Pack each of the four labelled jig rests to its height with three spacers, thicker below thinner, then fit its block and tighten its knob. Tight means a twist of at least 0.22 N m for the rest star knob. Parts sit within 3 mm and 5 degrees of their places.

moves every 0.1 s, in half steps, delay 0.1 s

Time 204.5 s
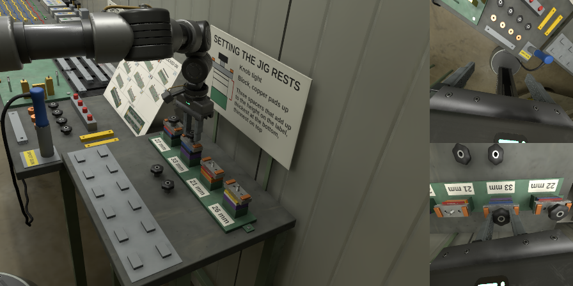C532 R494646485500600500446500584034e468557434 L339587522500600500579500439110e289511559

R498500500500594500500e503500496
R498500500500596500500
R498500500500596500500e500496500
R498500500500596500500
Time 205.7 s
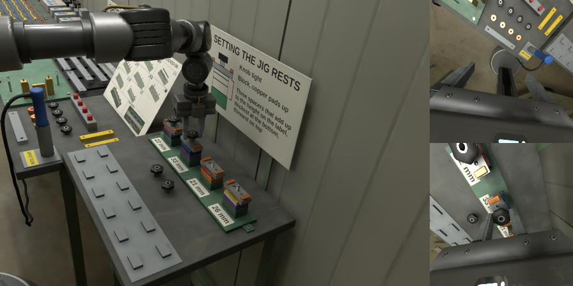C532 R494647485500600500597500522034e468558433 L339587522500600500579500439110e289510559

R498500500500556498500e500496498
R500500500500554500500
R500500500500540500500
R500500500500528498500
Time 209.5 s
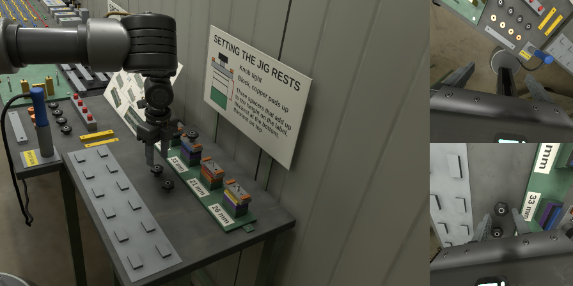C532 R470659468500600500561500579045e472557416 L339587522500600500579500439110e289510559

R500544500
R500542502
R500530502
R500514500
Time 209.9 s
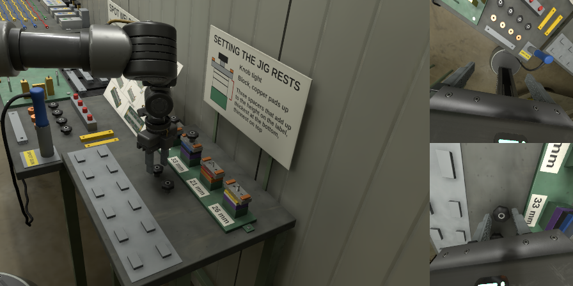C532 R471667468500600500561500579045e472562418 L339587522500600500579500439110e289510559

hold
hold
R500500500500500500478
hold
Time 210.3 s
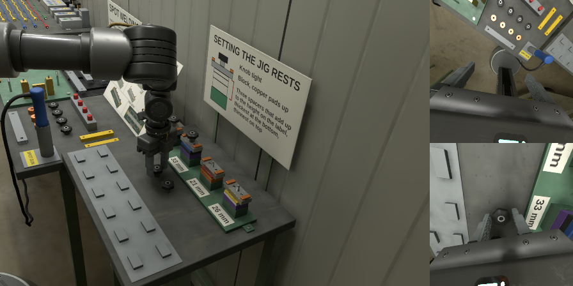C532 R471667468500600500561500579045e472563418 L339587522500600500579500439110e289510559

hold
hold
hold
hold
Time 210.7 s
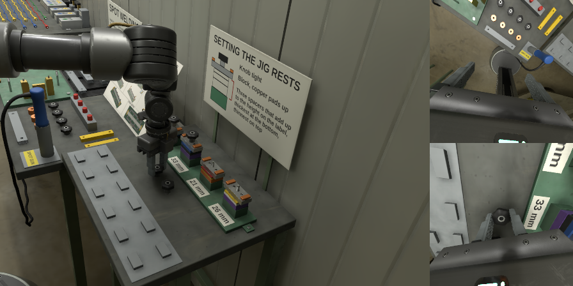C532 R471668468500600500561500579035e472563418 L339587522500600500579500439110e289510559

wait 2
R500480500
R502462500500494500500
R509450498500470500500
R519450496500442500500
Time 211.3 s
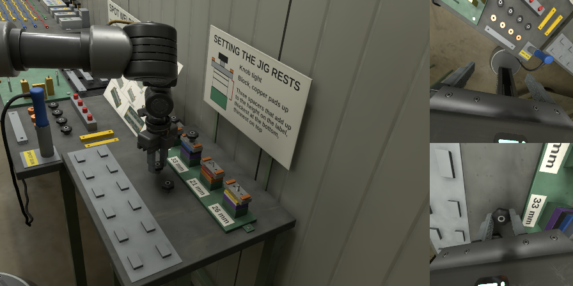C532 R471662468500600500557500582035e472559416 L339587522500600500579500439110e289510559

R528456493500418500500
R535464491500404500500e501480486
R538470492500400500500
R540476492500398500500e500490490
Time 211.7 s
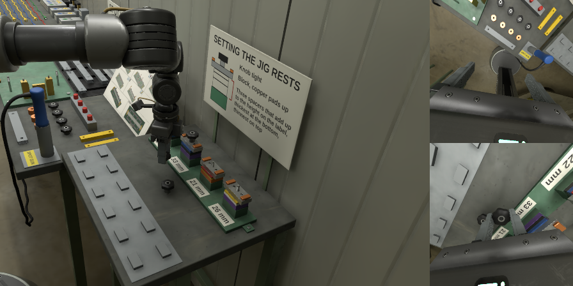C532 R479652467499600500486500599035e473553413 L339586522500600500579500439110e290510560

R543478490500396498500e499494494
R543478490500396498500e500494492
R545478491500396498500e499490494
R543482488500396500500e498490498
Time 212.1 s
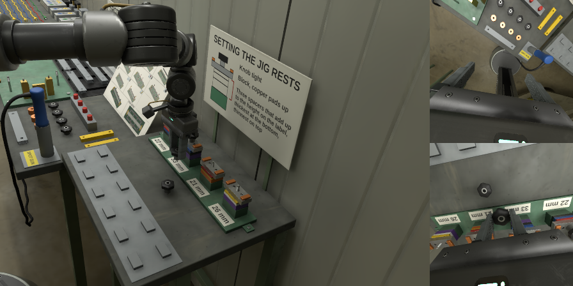C532 R487648465500600500427500568035e472551412 L339587522500600500579500439110e289510559

R545480491500396500500e500496502
R545482491500396500500
R545484491500398498500e499494506
R545484491500396498500e498496508
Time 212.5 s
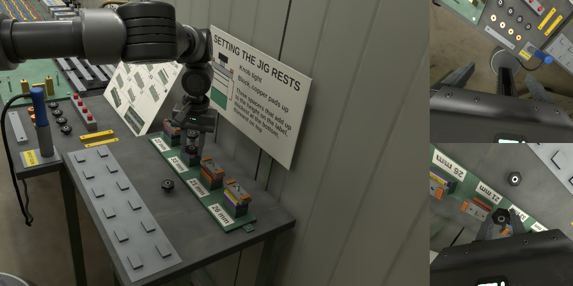C532 R497644463500600500400500496035e472550412 L339587522500600500579500439110e289510560

R545486489500396500500e498498510
R545490489500402500500e498500518
R538502492498432498500
R527514495498464498500
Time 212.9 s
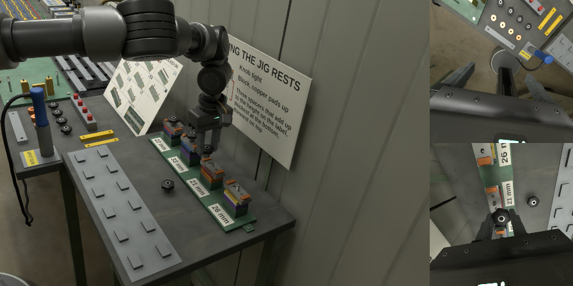C532 R507642460500600500429500430035e472550415 L339586522500600500579500439110e289510560

R513512497500486500500
R504502499
R500498500
hold
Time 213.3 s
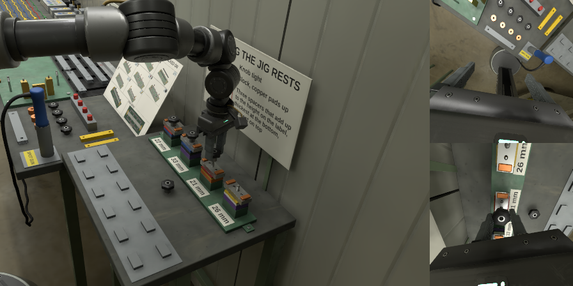C532 R510644460500600500436500423035e472551417 L339587522500600500579500439110e289510560

hold
R500500500500498500500
R500502500
R498506502
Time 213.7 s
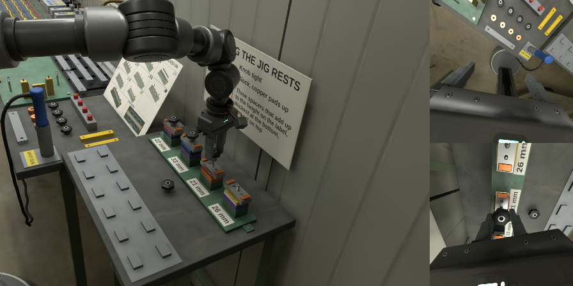C532 R510644460500600500437500422035e472551417 L339587522500600500579500439110e289510560

R498510502
R500514500
R500514500
R500512500
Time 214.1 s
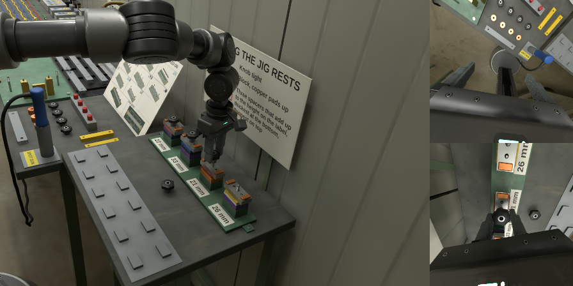C532 R510647460500600500437500422035e472553417 L339587522500600500579500439110e289510560

R500508500
R500508500
R500506500
hold
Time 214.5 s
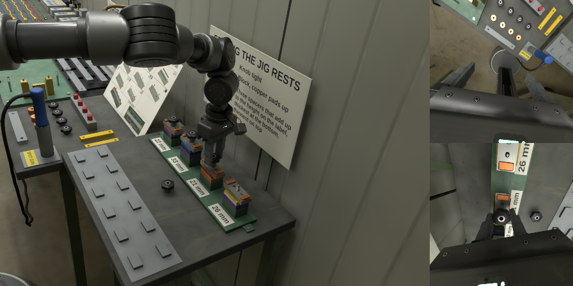C532 R510648460500600500437500422035e472554418 L339587522500600500579500439110e289510560

hold
R500502500500536500500
R500502500500572500500
R500502500500592500500
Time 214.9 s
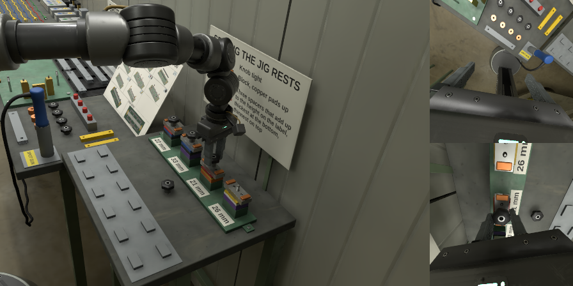C532 R510648460500600500424500435035e472555417 L339587522500600500579500439110e289510560

R500502500500602500500
R500502500500604500500
R500502500500606500500
R500502500500608500500
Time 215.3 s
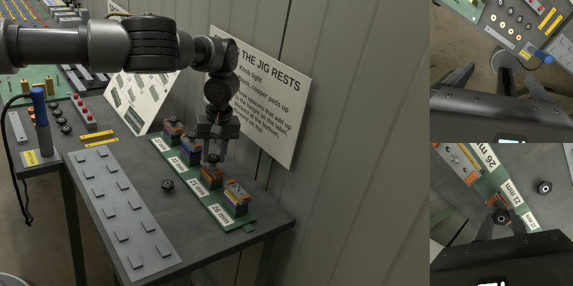C532 R510648460500600500400500506035e472559416 L339587522500600500579500439110e289510560

R500502500500606500500e503510496
R498502500500606500500e501502496
R498502500500606500500
R498502500500606500500e501504496
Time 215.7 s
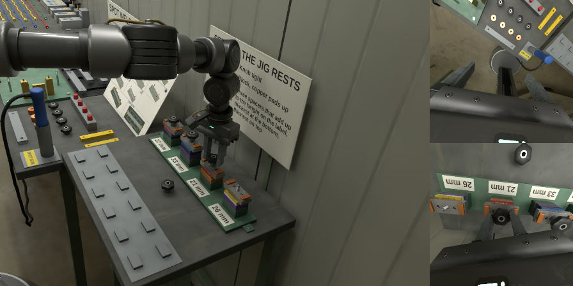C532 R510649460500600500436500576035e473561415 L339587522500600500579500439110e289510559

R498502500500606500500e498496500
R498502500500606500500
R498502500500606500500e500498498
R498502500500606500500
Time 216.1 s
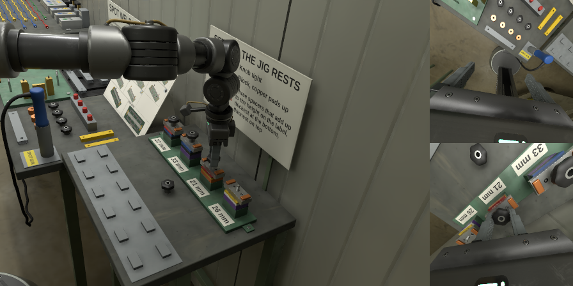C532 R510649460500600500511500599035e473560415 L339587522500600500579500439110e289510559

R498502500500606500500e498500500
R498502500500606500500
R498502500500606500500e500496500
R498502500500604500500
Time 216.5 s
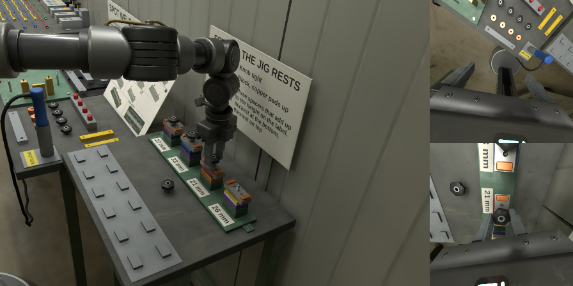C532 R510649460500600500585500553035e473560415 L339587522500600500579500439110e289510559

R498502500500606500500e500498500
R498502500500606500500
R498502500500606500500e500500500
R498502500500604500500
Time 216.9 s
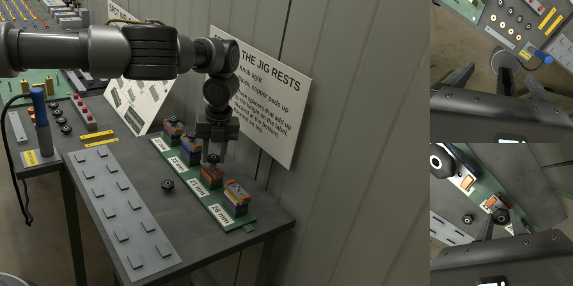C532 R510649460500600500597500475035e473560415 L339587522500600500579500439110e289510559

R498502500500606500500e500502500
R498502500502608500500
R498502500500604500500e500500500
R498502502500596500500
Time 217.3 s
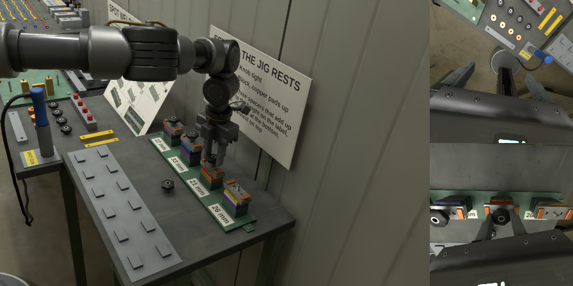C532 R510649460500600500557500418035e473561415 L339587522500600500579500439110e289510559

R498502502502574500514
R498502500500512500510
R498502500500448500500
R500500502502412500500e500480500
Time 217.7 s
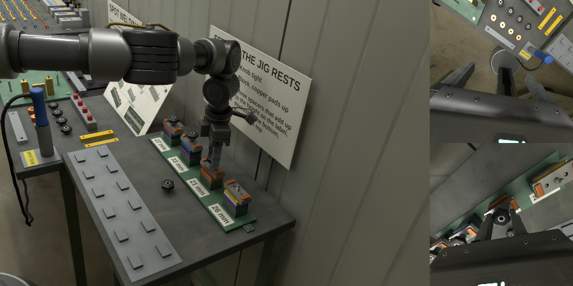C532 R509649460500600499531499405049e473562415 L339587522500600500579500439110e289510560

R500498500500396500500
R500498500500390500500
R500500500500392500500
R500500500500390500500
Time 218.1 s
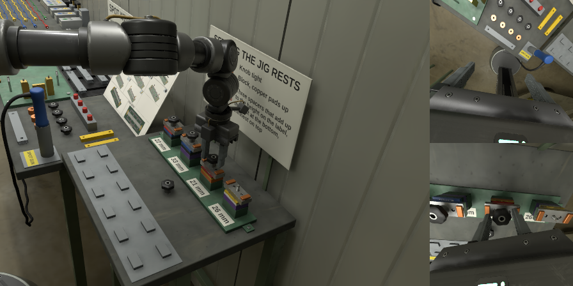C532 R509649460500600500589500454045e472557416 L339587522500600500579500439110e289510560

R498500500500392500500
R500500500500392500500
R500500500500390500500e500502502
R500498498500392500500
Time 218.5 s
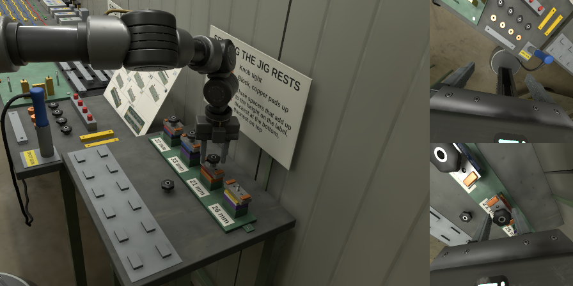C532 R509649460500600500589500545045e472556417 L339587522500600500579500439110e289510559

R500500498500392500500e500498498
R500500500500390498500e500502498
R500500500500392498500e501504496
R500500500500392500500
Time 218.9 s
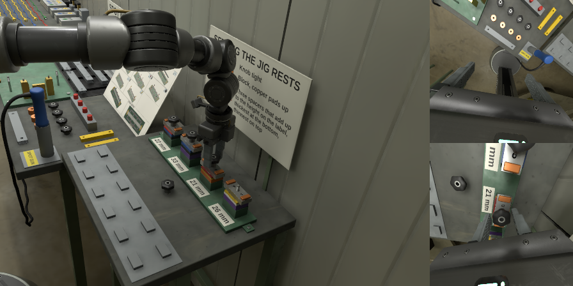C532 R510649460500600500528500596045e472556416 L339587522500600500579500439110e289510560

R500500500500390500500e500504500
R500498500500390500500
R500500498500392500500e500498500
R500498500500390500500e500502502
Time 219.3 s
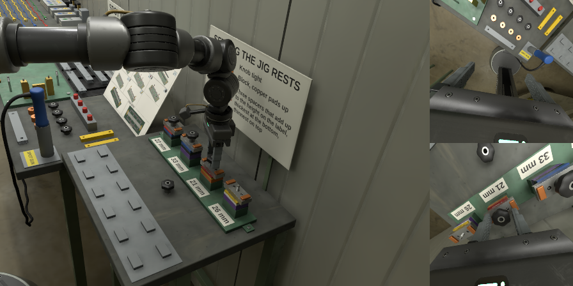C532 R510649460500600500456500590045e472556417 L339587522500600500579500439110e289510559

R500500500500392500500
R500500500500392500500e500498500
R498500500500390500500
R498500500500392500500e500500498
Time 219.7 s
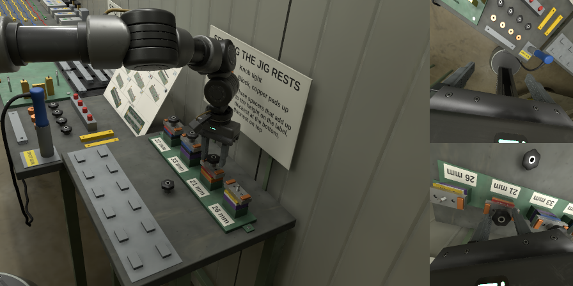C532 R509649460500600500402500518045e472555417 L339587522500600500579500439110e289510559

R500498502500394500500e503508495
R500500500500402500500
R500500498500424500478
R500500500500488500500
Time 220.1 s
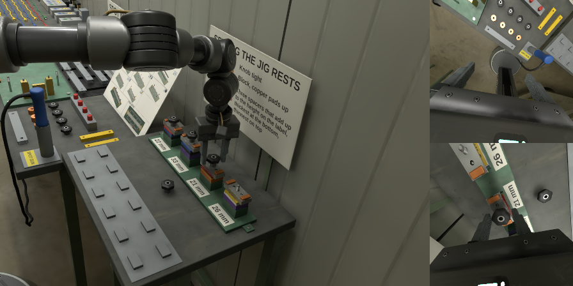C532 R509649460500600500411500455045e472555417 L339587522500600500579500439110e289510559

R500498502500552500500
R500500500500588500500
R498500498500604500500
R498500498500610500500
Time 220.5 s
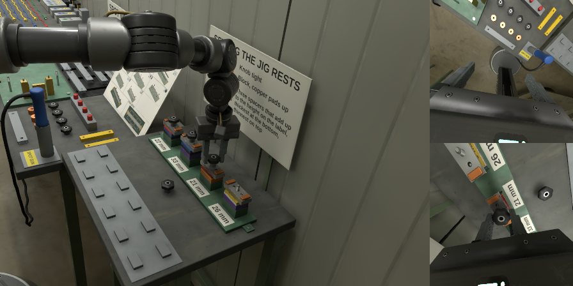C532 R510649460500600500400500503034e472558416 L339587522500600500579500439110e289510559

R498500498500610500500
R498500498500608500500
R498500500500610500500e502504498
R498500500500610500500e502494500
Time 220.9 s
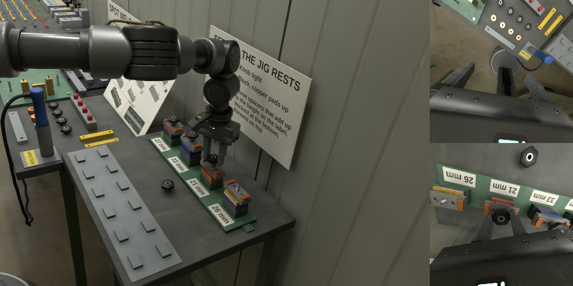C532 R510649460500600500428500569034e473561416 L339587522500600500579500439110e289510559

R496500499500610500500
R496500499500610500500e501502496
R496500499500608500500
R496500499500608500500e498496500
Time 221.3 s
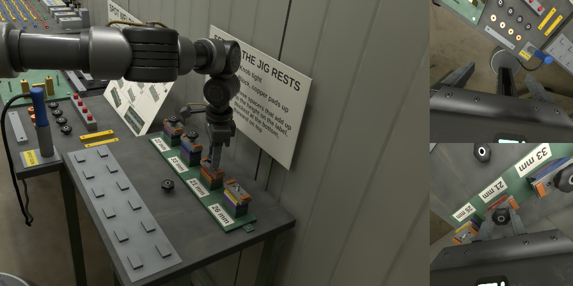C532 R510649460500600500503500600034e473561415 L339587522500600500579500439110e289510559

R496500499500608500500
R496500499500608500500e500498498
R498500502500610500500
R498500502500610500500e502498502
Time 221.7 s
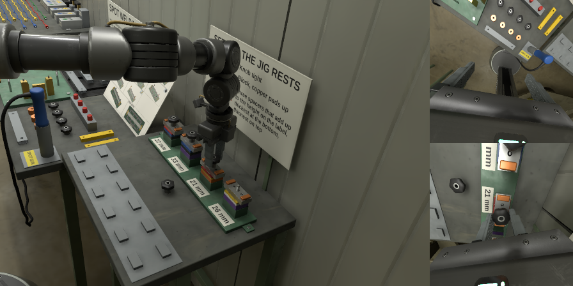C532 R510649460500600500576500565034e473561415 L339587522500600500579500439110e289510559

R498500502500608500500
R498500502500610500500e500500500
R498500502500608500500e502494500
R498500502500608500500
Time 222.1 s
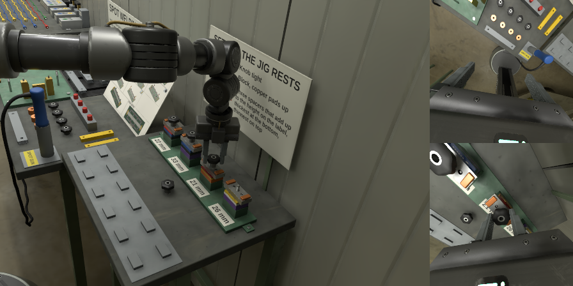C532 R510649460500600500599500488034e473561416 L339587522500600500579500439110e289510560

R500500502500610500500e500500502
R500500502500610500500
R500500502500608500500e502500500
R500500500500598500500
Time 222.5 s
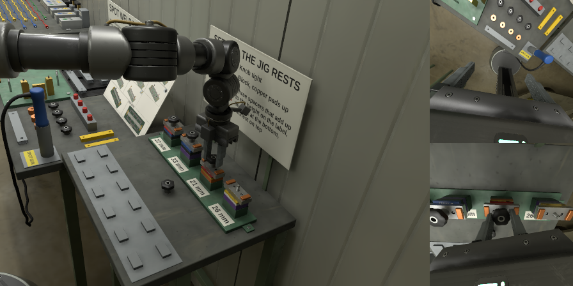C532 R509649460500600500558500418034e473561416 L339587522500600500579500439110e289510559

R500500500500580500500
R500500500500548500500
hold
R500500500500502500500
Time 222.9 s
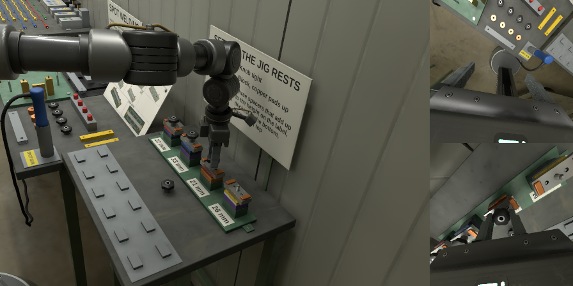C532 R509649460500600500513500401034e473562415 L339587522500600500579500439110e289510559

hold
R500500500500494500514
R500500500500466500511e500488502
R500500500500432500500
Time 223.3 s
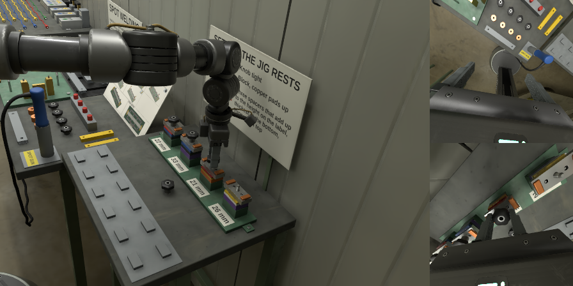C532 R510649460500600500524500403048e473562415 L339587522500600500579500439110e289510559

R500500500500410500500
R500500500500398500500
R500498500500392500500
R500500500500390500500e499478504
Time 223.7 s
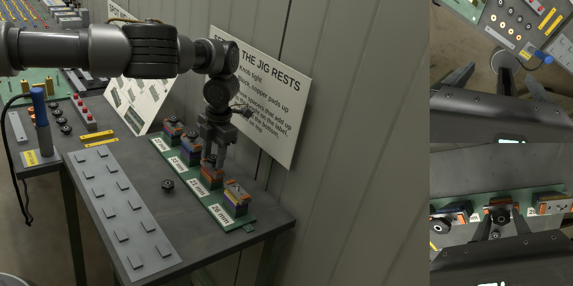C532 R510649460500600500584500445045e472559416 L339587522500600500579500439110e289510559

R500500500500392500500
R500498500500392500500e500490500
R498498500500390500500
R498500500500390500500e500498500
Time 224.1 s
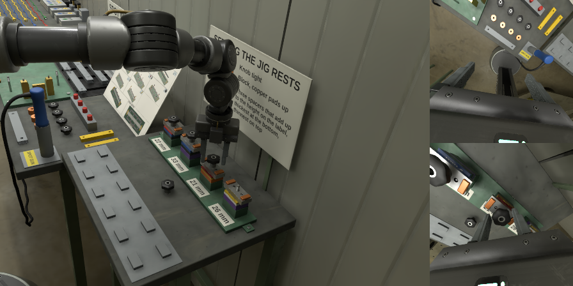C532 R510649460500600500599500514045e472556417 L339587522500600500579500439110e289510559

R500500500500390500500e503504495
R500500500500392500500
R500500500500392500500e500500500
R500500500500390500500
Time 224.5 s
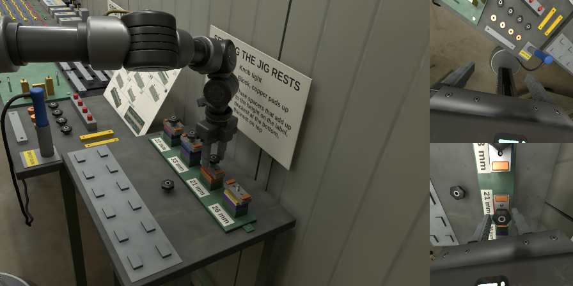C532 R509649460500600500556500583045e472556417 L339587522500600500579500439110e289510559

R500500498500392500500e500500498
R500498500500392500500e503504495
R500500500500392500500
R500500500500392500500e500500500
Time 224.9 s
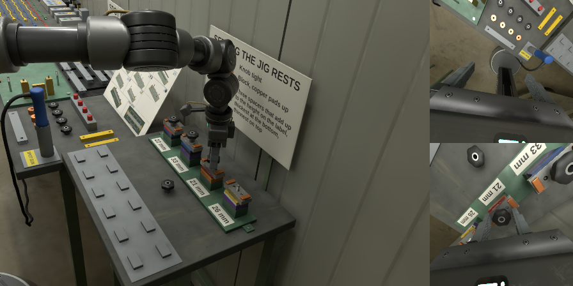C532 R509649460500600500476500597045e472556417 L339586522500600500579500439110e289510560

R500500502500392500500
R500500500500390500500e500498498
R500498500502390500500e501502496
R498500498500390500500e501504496
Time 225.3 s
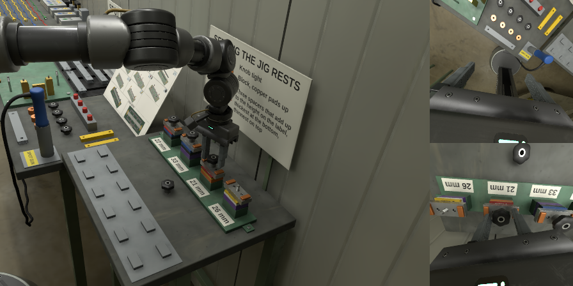C532 R510649460500600500412500547045e472556417 L339587522500600500579500439110e289510559

R500500500500392500500
R500500500500394500500e500502500
R500498502500404500500
R500500500500424500478
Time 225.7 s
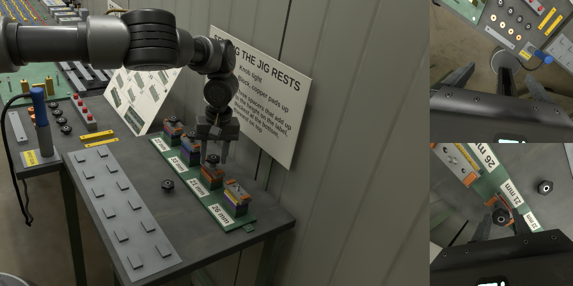C532 R509649460500600500405500469045e472556417 L339587522500600500579500439110e289510559

R500500500500486500500
R500500500500552500500
R498500500500590500500
R498500500500604500500
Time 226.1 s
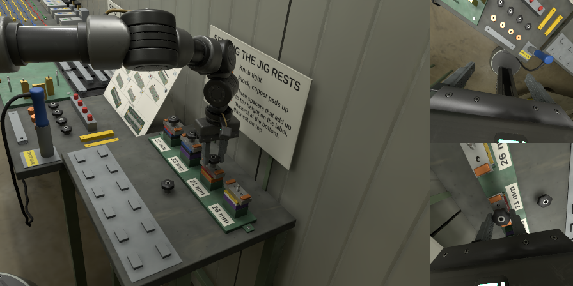C532 R510649460500600500403500474035e472557417 L339587522500600500579500439110e289510559

R498500500500608500500
R498500500500608500500
R498500500500608500500
R498500500500608500500e500508498
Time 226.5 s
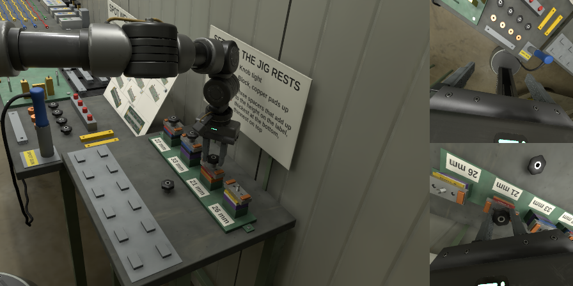C532 R510649460500600500421500562035e473561416 L339587522500600500579500439110e289510559

R498500500500608500500e502500498
R498500500500610500500e500496500
R498500500500610500500
R498500500500610500500e502498498
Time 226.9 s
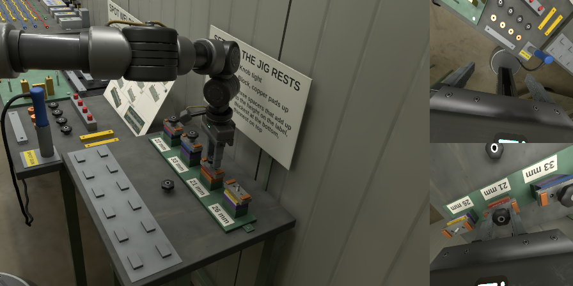C532 R510649460500600500482500598035e473561416 L339587522500600500579500439110e289510559

R498500500500610500500
R498500500500610500500e500502498
R498500500500608500500e502494498
R498500500500608500500
